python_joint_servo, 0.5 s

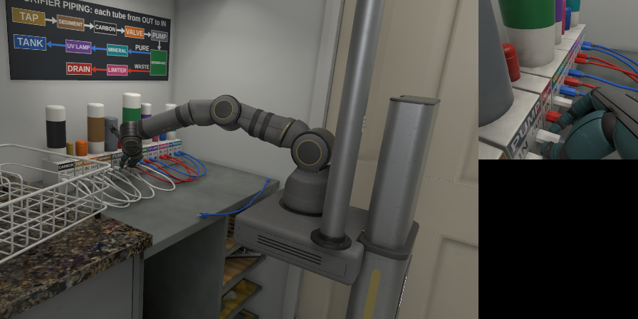R joints -5 70 22 47 105 -59 -23, 720 41 54, 65 7 -76, -5 -99 -14, 4, tips 12 28 104, 13 52 105, 5 38 53. Torso joints 580. Base. Camera -251 924 447, 48 -84 -26, -85 -52 9
arm.servo_j([-0.084, 1.224, 0.376, 0.821, 1.836, -1.032, -0.404])
arm.gripper.move(0.004)
arm.move_thumb(0.012, 0.028, 0.104)
arm.move_index(0.013, 0.052, 0.105)
arm.move_middle(0.005, 0.038, 0.053)
torso.move(0.580)
base.move(0.000, 0.000, 0.000)

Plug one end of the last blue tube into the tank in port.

arm.servo_j([-0.012, 1.009, 0.374, 1.128, 1.836, -1.025, -0.303])
arm.gripper.move(0.007)
arm.move_thumb(0.012, 0.026, 0.104)
arm.move_index(0.013, 0.054, 0.106)
arm.move_middle(0.005, 0.038, 0.055)
